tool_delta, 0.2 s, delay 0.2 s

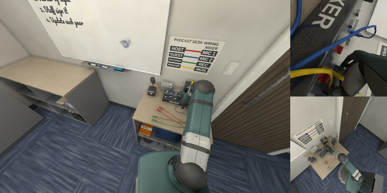R 428 724 700, 78 41 47, -52 0 85, 16, tips 17 25 107, 17 68 108, 7 44 70. Base. Camera 790, 0 74 67, 100 0 0

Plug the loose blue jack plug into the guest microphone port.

R489485449500510503496t500502500i500499500m499500505 B500500500
